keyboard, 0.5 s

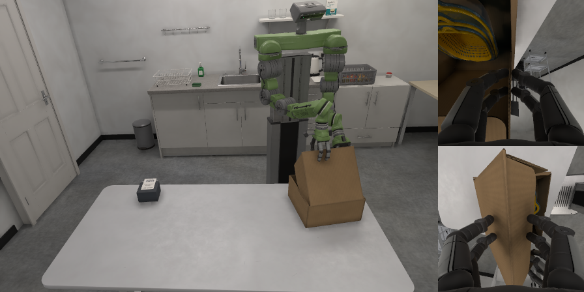R 467 770 1273, 1 99 -10, -10 10 99, 56, tips 19 -36 146, 18 35 146, -18 36 147, -18 -36 147. L 641 860 1342, 7 66 -75, 100 -1 8, 3, tips 18 8 147, 18 -11 147, -18 -10 146, -18 8 146. Base. Camera 1102, -3 47 88, 100 6 0

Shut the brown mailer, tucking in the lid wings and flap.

R> a2 f17 w13 i2 q1 x2 L> d7 r48 w48 i2 z32 thumb 0 16 -1 index 0 -14 -1 middle 0 -15 0 ring 0 17 0
